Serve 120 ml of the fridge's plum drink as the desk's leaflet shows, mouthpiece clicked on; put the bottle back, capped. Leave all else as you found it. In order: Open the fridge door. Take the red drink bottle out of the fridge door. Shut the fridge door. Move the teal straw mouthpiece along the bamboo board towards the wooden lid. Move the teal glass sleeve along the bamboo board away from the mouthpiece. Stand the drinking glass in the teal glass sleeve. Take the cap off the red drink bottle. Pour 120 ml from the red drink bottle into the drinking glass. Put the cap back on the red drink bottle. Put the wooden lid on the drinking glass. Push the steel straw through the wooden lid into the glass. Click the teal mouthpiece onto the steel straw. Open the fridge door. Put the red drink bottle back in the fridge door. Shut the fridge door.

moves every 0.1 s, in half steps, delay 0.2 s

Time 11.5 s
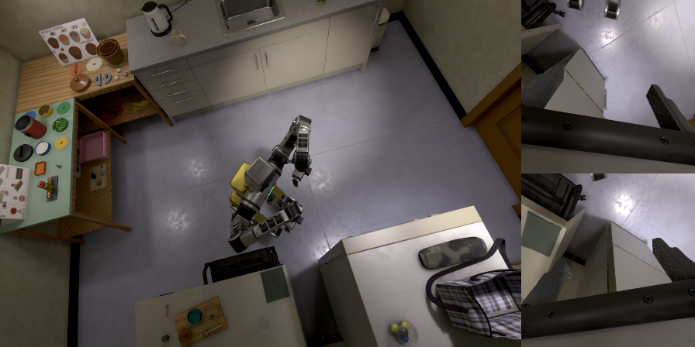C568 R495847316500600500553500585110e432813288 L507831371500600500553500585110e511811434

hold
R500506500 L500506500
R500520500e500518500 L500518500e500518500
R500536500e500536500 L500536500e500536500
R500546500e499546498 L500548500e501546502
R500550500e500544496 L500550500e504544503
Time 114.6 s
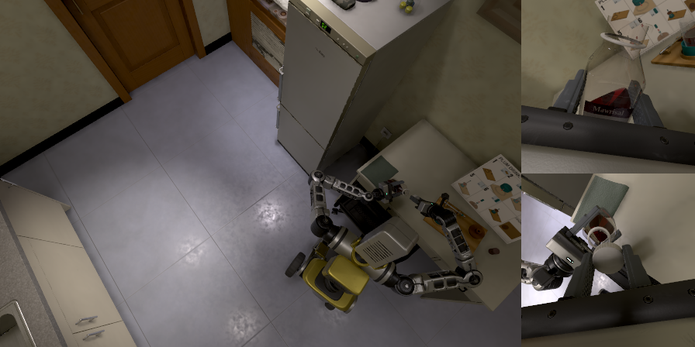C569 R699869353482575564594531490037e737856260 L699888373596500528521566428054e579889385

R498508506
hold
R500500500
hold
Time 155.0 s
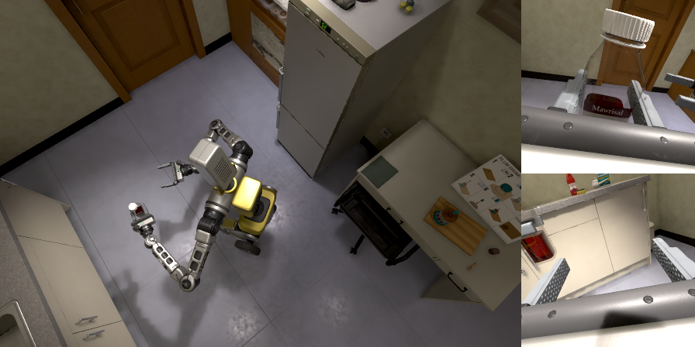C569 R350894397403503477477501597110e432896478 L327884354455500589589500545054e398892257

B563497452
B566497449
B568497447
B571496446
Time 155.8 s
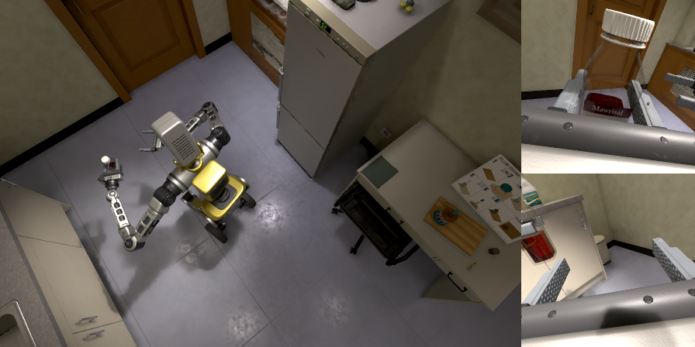C569 R318894456400503505505501600110e420896508 L283884421482500598598500518054e328892304

B572497445
B570497446
B568497448
B565497450
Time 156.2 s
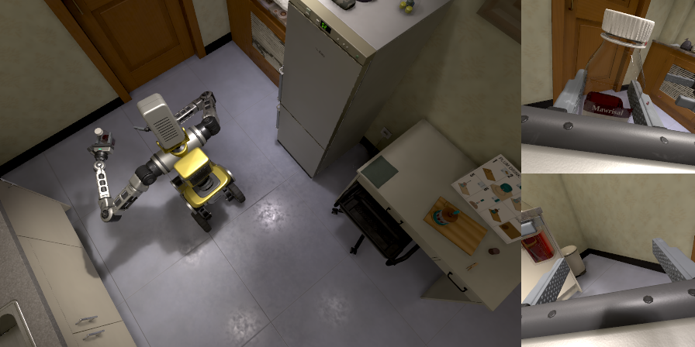C569 R307894498403503524524501597110e416896533 L266884471501500600600500499054e284892352

B562497452
B558497455
B554498458
B549498462
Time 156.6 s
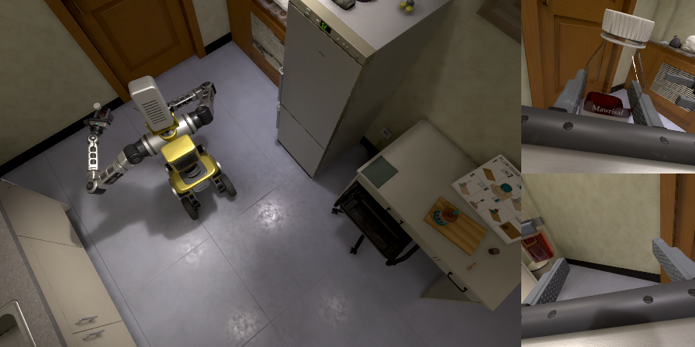C569 R304894533408503538538501592110e417896550 L259884512516500599599500484054e260892391

B544499466
B539499470
B534499474
B527499479
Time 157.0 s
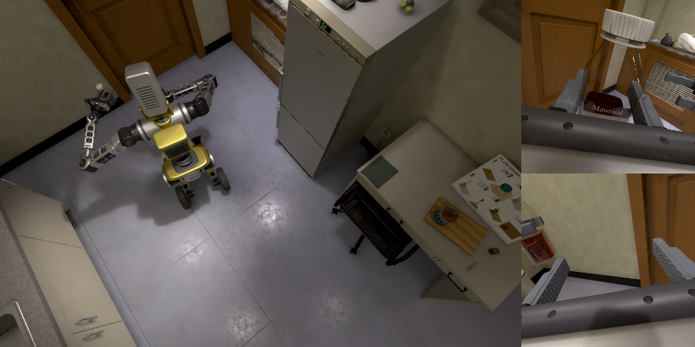C569 R305894556412503547547501588110e419896560 L258884540526500597597500474054e248892415

L500498498 B521500484
R498498498 L500498496 B514500489
R498500498 B508500494
B503500497
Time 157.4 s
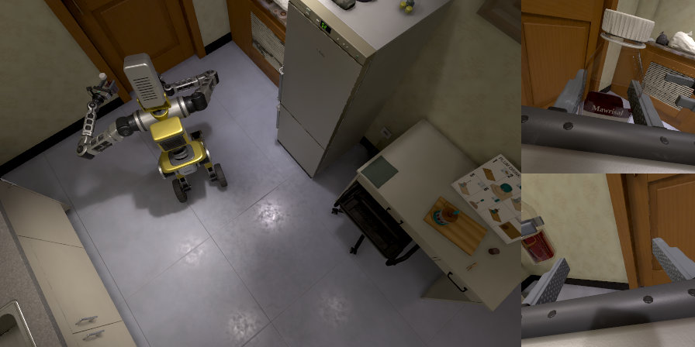C569 R306894572415503553553501585110e420896569 L259884559532500595595500468054e240892436

B501500495
B501500490
B503500484
B505500477
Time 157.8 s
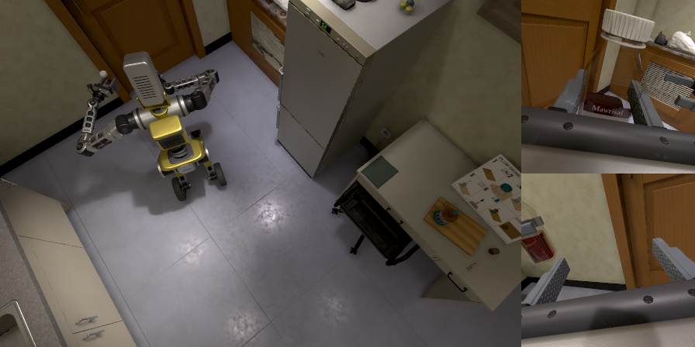C569 R307894574416503555555501584110e422896568 L260884562534500594594500466054e240892439

R502500502 B506500471
B506500466
B507500461
B508500455
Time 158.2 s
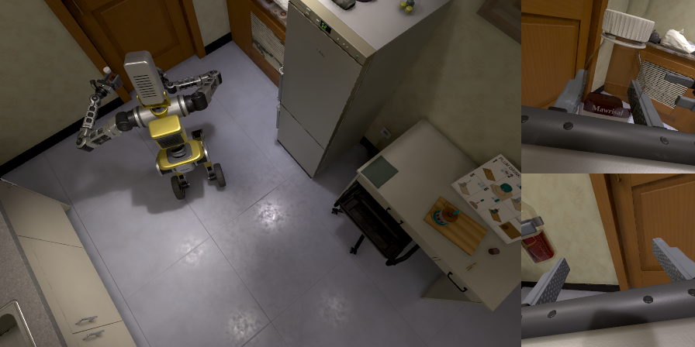C569 R315894580421503561561501579110e429896565 L266884571541500591591500459054e237892451

L502500502 B509500450
B510499445
B511499441
R502500500 B511499437
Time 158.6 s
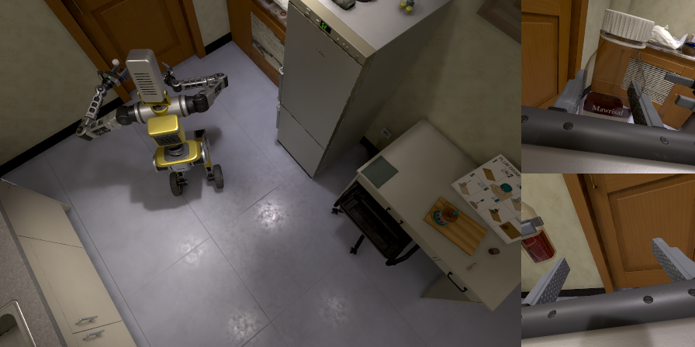C569 R327894588428503570570501572110e438896560 L278884585552500586586500448054e234892467

B512500433
B512499429
B513499426
L502498500 B514499423
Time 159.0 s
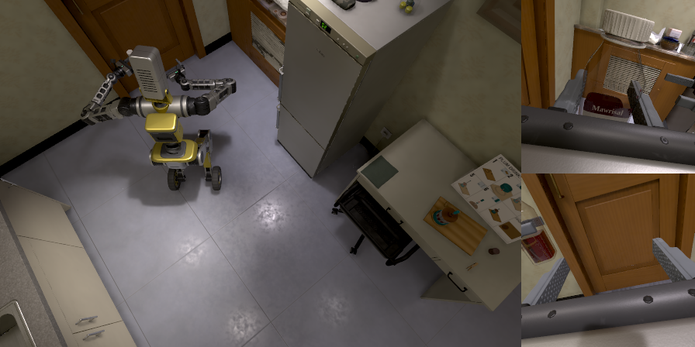C569 R349894597443503582582501557110e452896549 L300884603567500574574500433054e235892496

B514499420
B514499418
B515499417
B515499416
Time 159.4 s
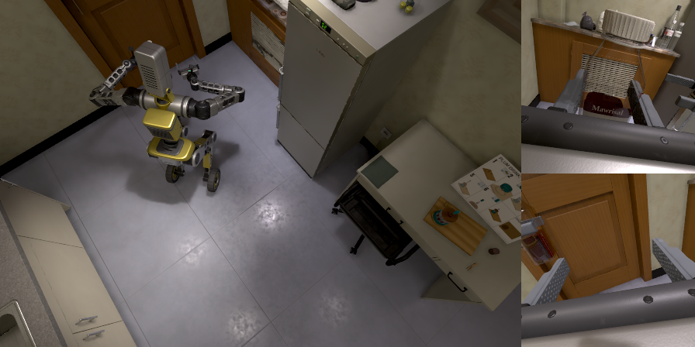C569 R377894602463503593593501537110e466896531 L331884620582500557557500418054e243891531

B515499415
B515499414
B515499414
R502500500 B515499415
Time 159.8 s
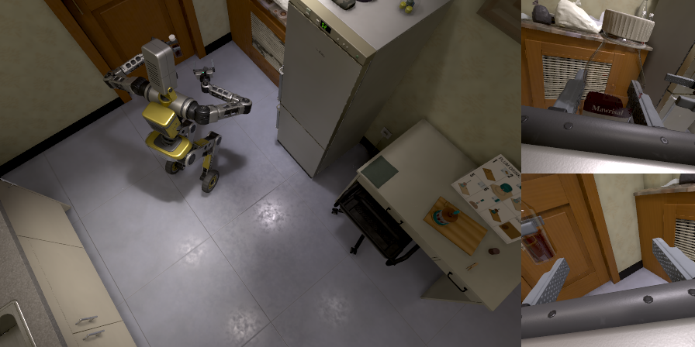C569 R412894599491503600600501509110e478896503 L373884629595500531531500405054e266891573

B515499416
B515499417
B515498418
B514499420
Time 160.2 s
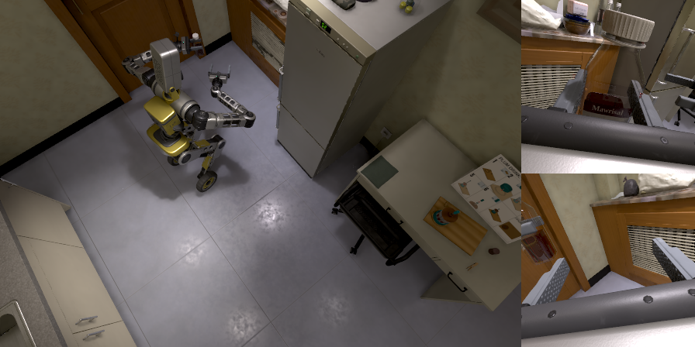C569 R442894588517503599599501483110e481896478 L411884628600500506506500400054e293891600

B514499423
B513499426
B513499429
R498500500 B512499433
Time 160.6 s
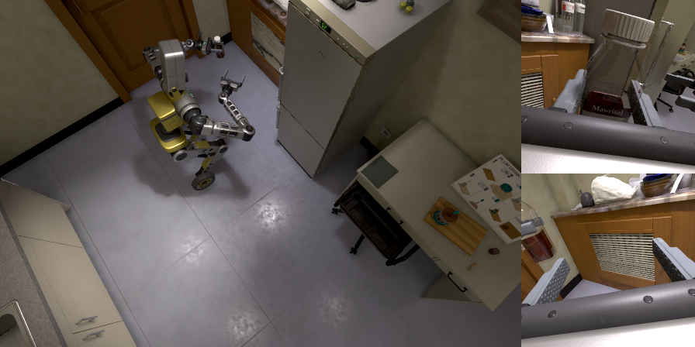C569 R466894572540503592592501460110e479896456 L446884617598500482482500402054e324891618

B511499437
B510500441
B510500445
L498500502 B509500450
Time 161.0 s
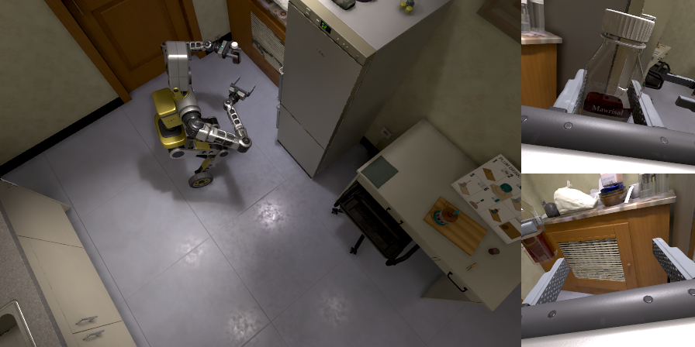C569 R483894554557503582582501443110e472896439 L472884602593500463463500407054e352891628

B508499455
B507500460
R500500502 B506500466
B505500472
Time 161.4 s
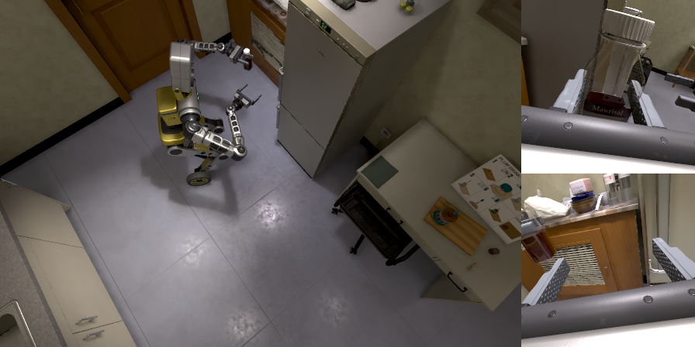C569 R491894541568503574574501432110e467896429 L487884590587500451451500413054e369892630

L498498502 B504500477
B503500483
B502500489
hold
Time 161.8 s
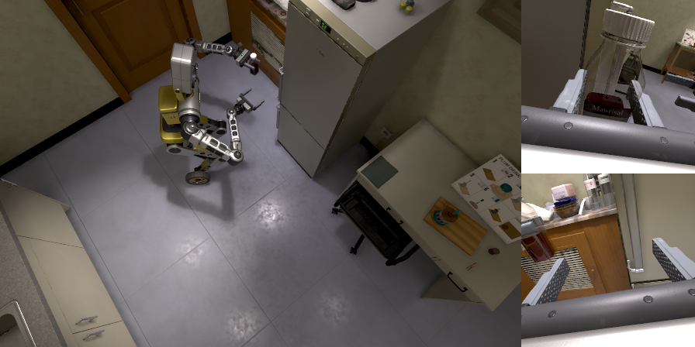C569 R497894531574503567567501426110e462896422 L497884580582500443443500418054e384892631

hold
hold
hold
R512498505500500500460
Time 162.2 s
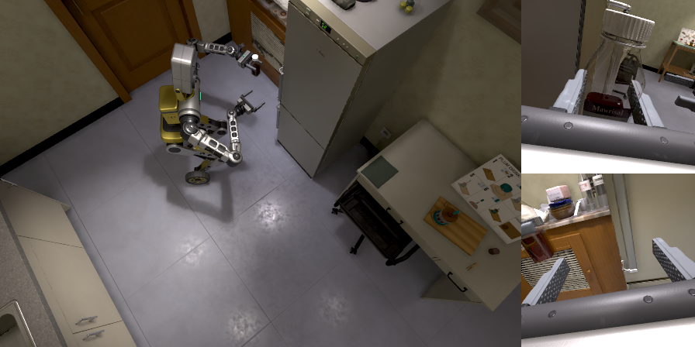C569 R498894529575503566566501425110e461896421 L498884579581500442442500419054e385892631

R527494513500502500460
R549490521500504498468
R566488528500506498500
R576486532502506498500
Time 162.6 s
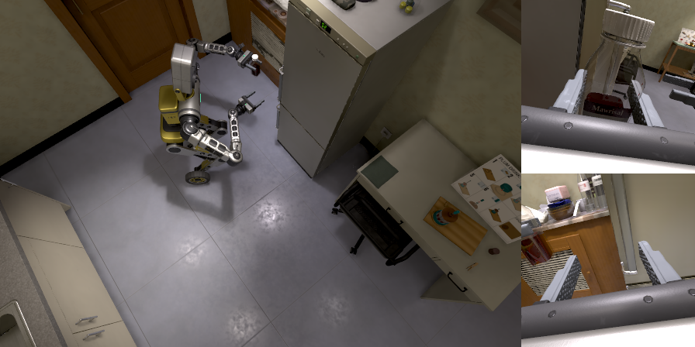C569 R502894531576503565565501424060e463895424 L498884579581500442442500419054e385892631

R580484536502506498500
R580484536500506498500
R576484536500504498500
R570490534500504498500
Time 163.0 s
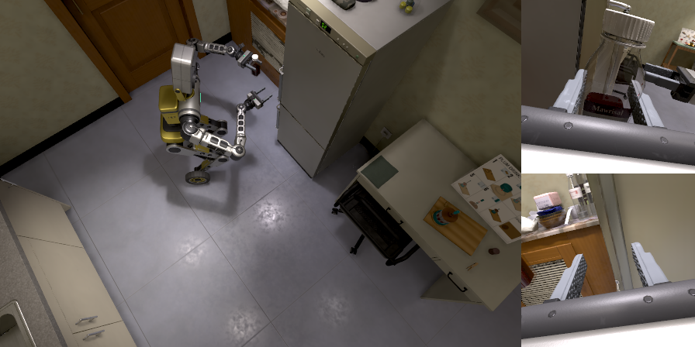C569 R516891537578501562562501422060e467893431 L498884579581500442442500419054e385892631

R562494535
R552498535
R544498532
R531500522
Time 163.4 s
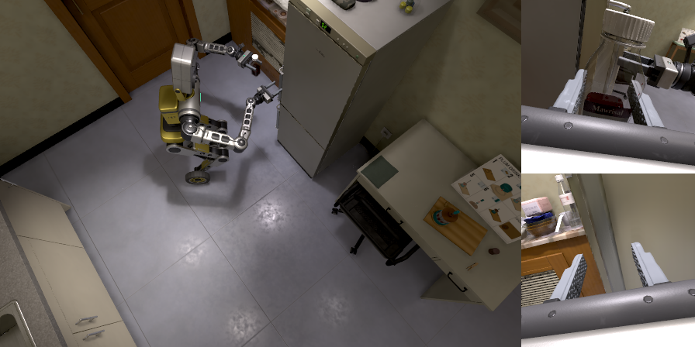C569 R533889546580500560560500420060e470890445 L498884579581500442442500419054e385892631

R521500515
R510500507
hold
hold
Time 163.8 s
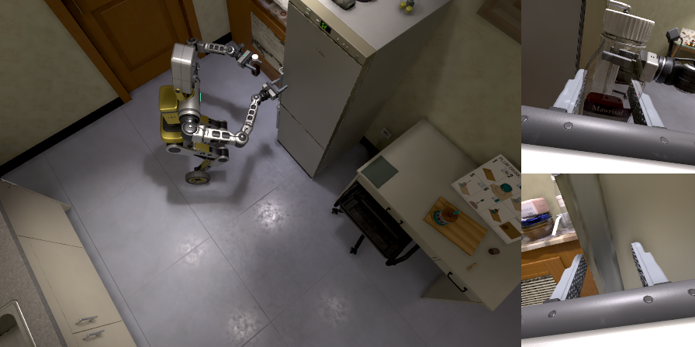C569 R539889551580500560560500420060e471889450 L498884579581500442442500419054e385892631

R498500500500500500460
R500500500500500500460
R500500500500500500460
R500500500500500500475
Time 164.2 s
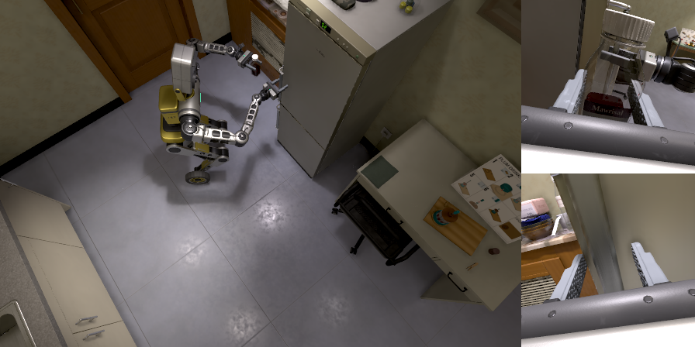C569 R539889551580500560560500420039e471889450 L498884579581500442442500419054e385892631

hold
hold
hold
hold
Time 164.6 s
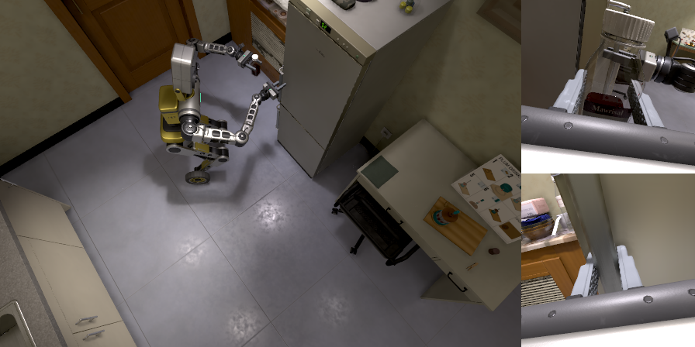C569 R539889551580500560560500420025e471889450 L498884579581500442442500419054e385892631

hold
R496500496
R491500490500498500500
R477500479500494500500
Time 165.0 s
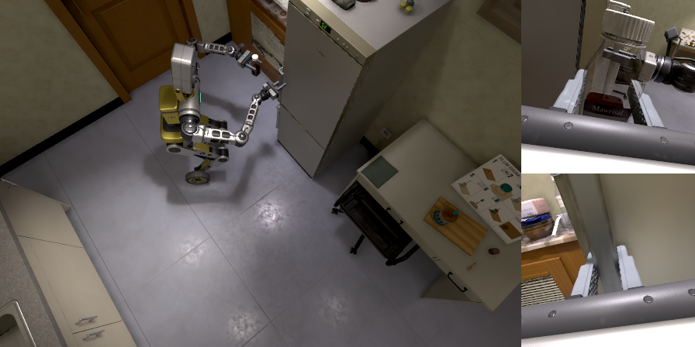C569 R539889551580500560560500420025e471889450 L498884579581500442442500419054e385892631

R460500462500488498500
R441500443500480498500
R432500430500476498500
R436500426500478498500
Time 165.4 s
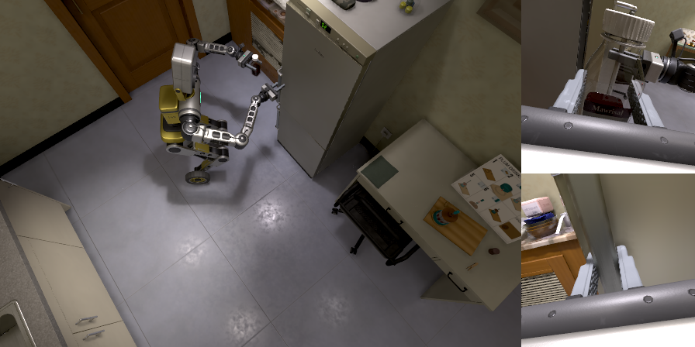C569 R535889548577500563563500423025e471889444 L499884579581500442442500419054e385892631

R438500423500478498500
R439500419500478500500
R443500417500478500500
R447502415500478500500
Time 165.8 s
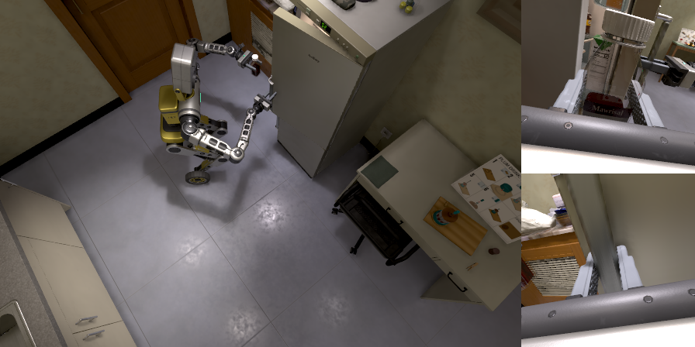C569 R521889531563500577577500437025e464888420 L498884579581500442442500419054e385892631

R449502413500478500500
R453502411500478500500
R457502408500478500500
R461502408500478500500
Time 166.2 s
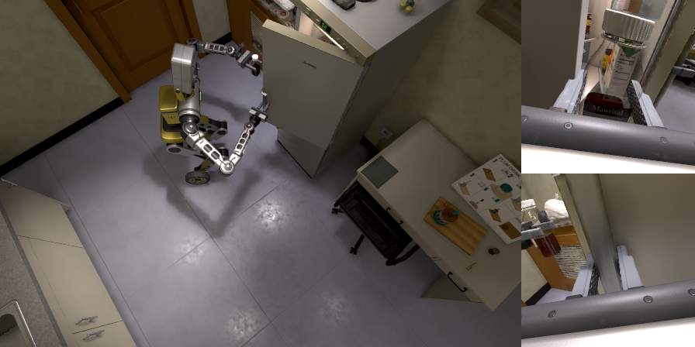C569 R510889512547500588588500453025e450887400 L498884579581500442442500419054e385892631

R465502406500478500500
R469502406500478500500
R473502405498478500500
R476502403498478500500
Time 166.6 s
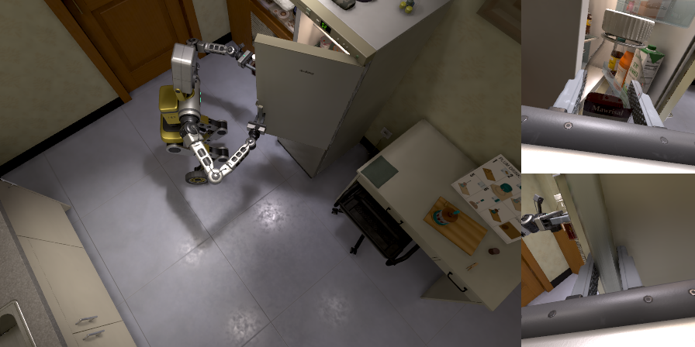C569 R503888491528499596596500472025e435887388 L498884579581500442442500419054e385892631

R480502403498476500500
R485502405498474498500
R491500408496472498500
R494500426494472498500
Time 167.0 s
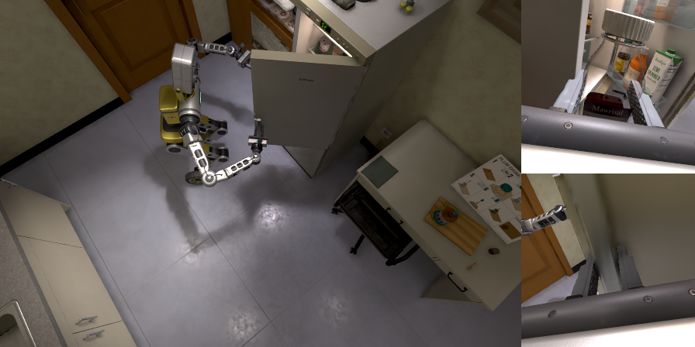C569 R500888467507499600600500493025e429883385 L499884579581500442442500419054e385892631

R495500448494476498500
R493500474494484498500
hold
hold
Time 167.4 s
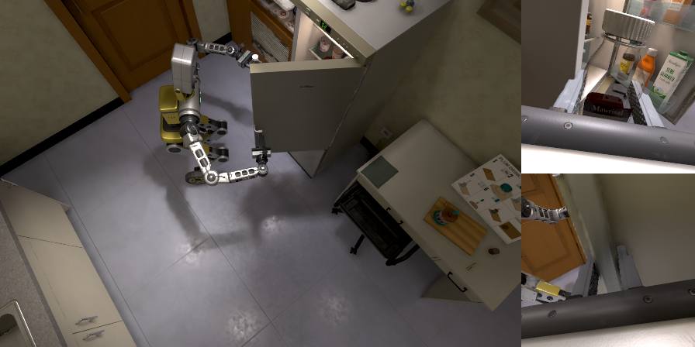C569 R500889452492501600600500508025e434884387 L499884579581500442442500419054e385892631

R490498505496492498500
hold
hold
hold
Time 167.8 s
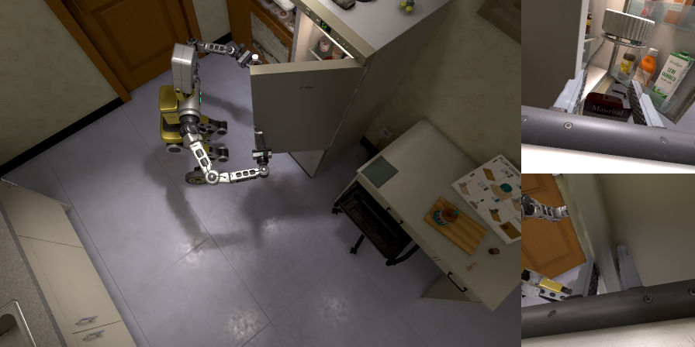C569 R500889451491501600600500509025e434884387 L498884579581500442442500419054e385892631

hold
L500496498
L501488488498504496500
L504476472494508492500
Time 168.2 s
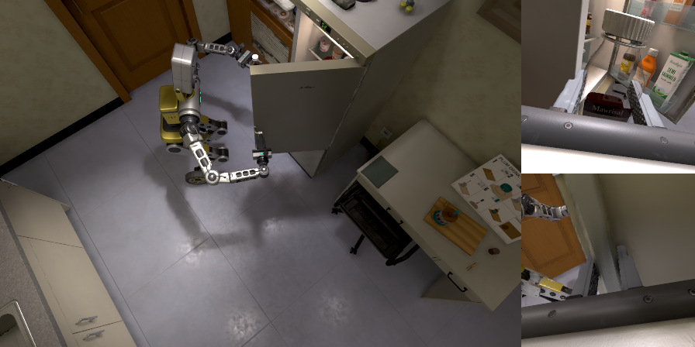C569 R500889451491501600600500509025e434884387 L499884579581500442442500419054e385891631

L509458449489514489500
L512440431485520485500
L516430421483524483500
L515428415483526483500
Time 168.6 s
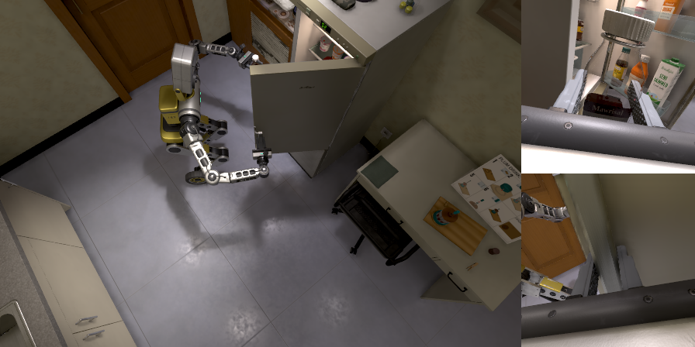C569 R500889451491501600600500509025e434884387 L500878571576492436436500423054e394897629

L515428411487528487500
L515430411493528490500
L515432413502526498500
L515434413508526502500
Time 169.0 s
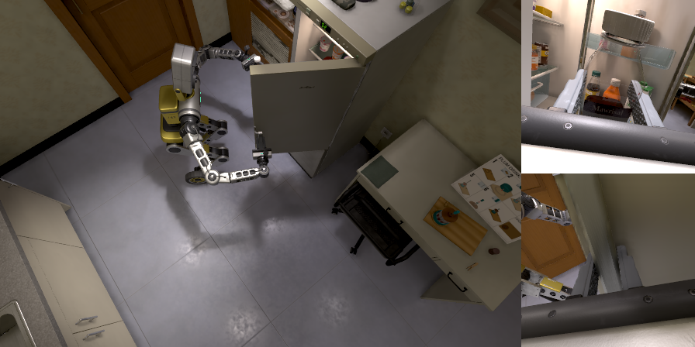C569 R500889452491502600600500509025e434884387 L504864555563478426424500436054e408902624

L515434413512526503500
L517436413512526505500
L515436413512526505500
L515434413510526505500
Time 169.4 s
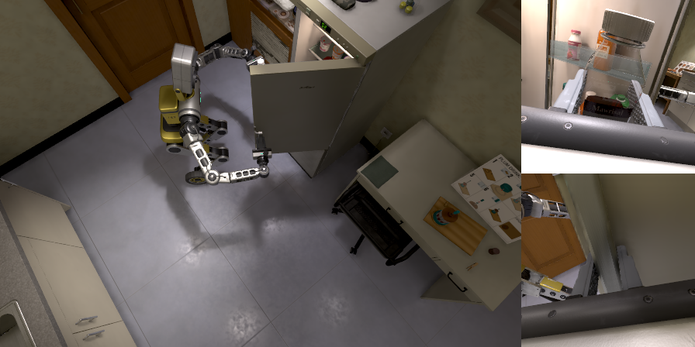C569 R500889452491502600600500509025e434884387 L508848533544482412411502454054e434890617

L515434413510526505500
L515434413512526505500
L517436415512524503500
L515438415510524503500
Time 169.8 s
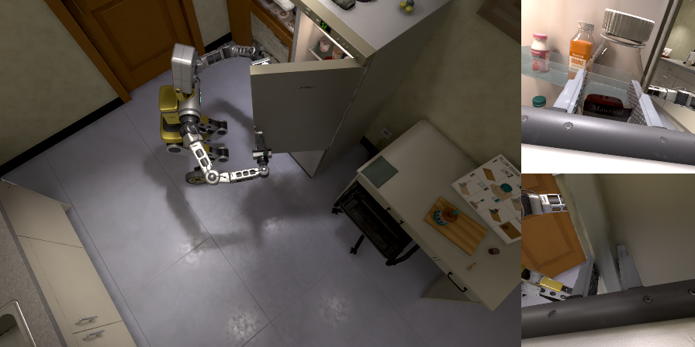C569 R500889452491502600600500509025e434884387 L512835514526492404404502473054e452877602

L513448411508520504500
L511462405506514504500
L508482401504508502500
L507502403
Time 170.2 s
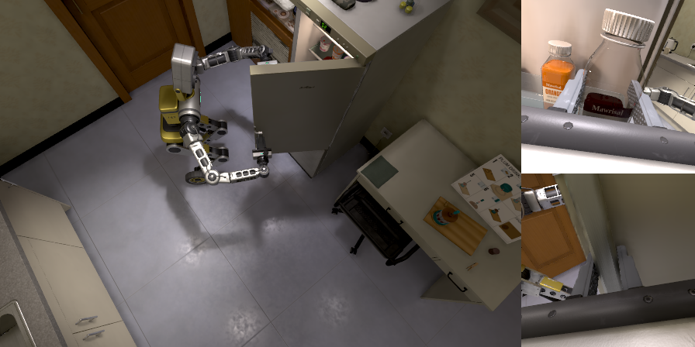C569 R500889452491502600600500509025e434884387 L516823495510500400400501490054e463863582

L505526420
L503546442
L502562470
L499568488
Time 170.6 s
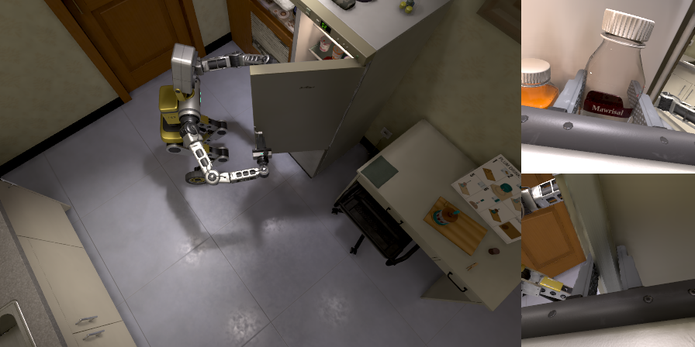C569 R500889451491502600600500509025e434884387 L517824477507501400400500493054e465861571

L500556498
L498538500
L498520502
L498510500
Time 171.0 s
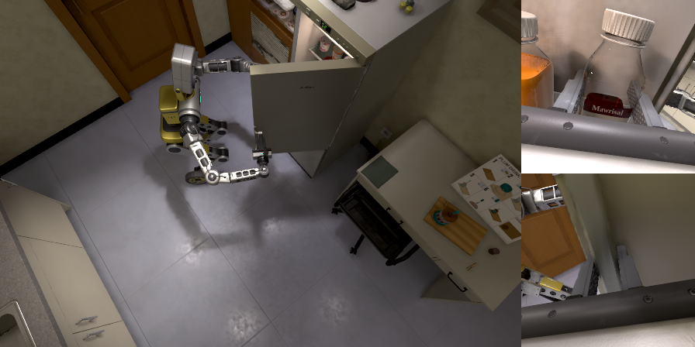C569 R500889451491502600600500509025e434884387 L518838473508501400400500492054e465870570

hold
L498500500
hold
hold
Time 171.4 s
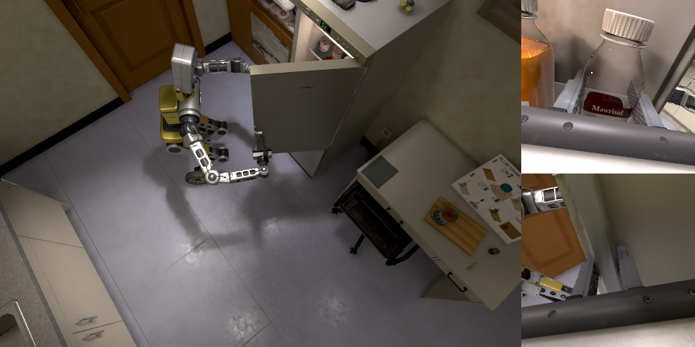C569 R500889451491502600600500509025e434884387 L518841473508501400400500492054e465872571

hold
hold
L498496500
L496496500
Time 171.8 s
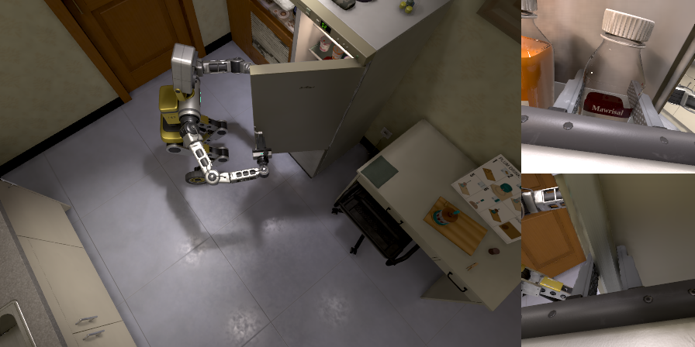C569 R500889451491502600600500509025e434884387 L518841473508501400400500492054e465872571

hold
hold
hold
L498498502500500500531
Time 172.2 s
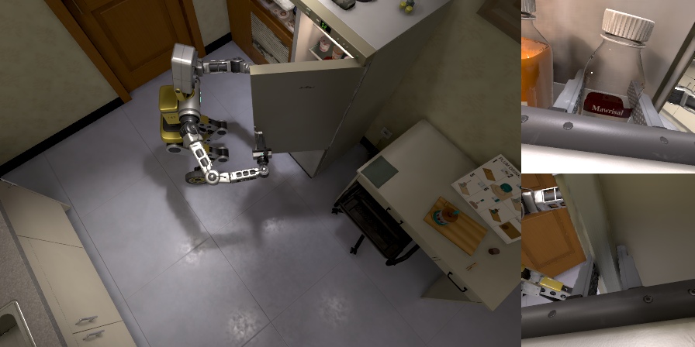C569 R500889451491502600600500509025e434884387 L518841473508501400400500492054e465872571

hold
hold
hold
L498500506
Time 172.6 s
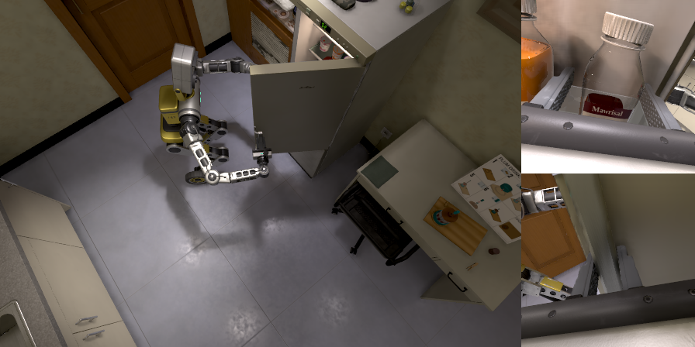C569 R500889451491502600600500509025e434884387 L518841473508501400400500492085e465872571

L497500518
L496498540
L496498564
L493500581
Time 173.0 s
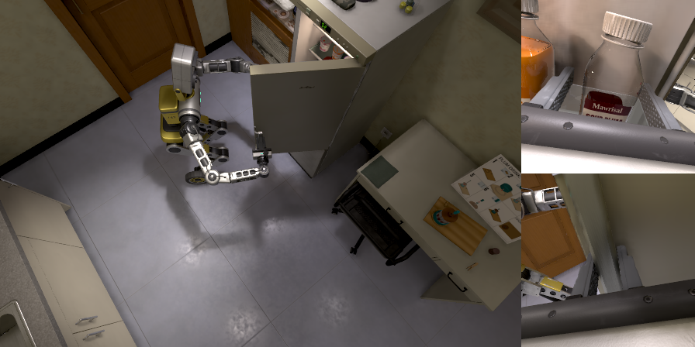C569 R500889451491502600600500509025e434884387 L517841475508501400400500492085e465873572

L489502587498498500500
L483506591496494498500
L479512595496488498500
L474516600494484498500
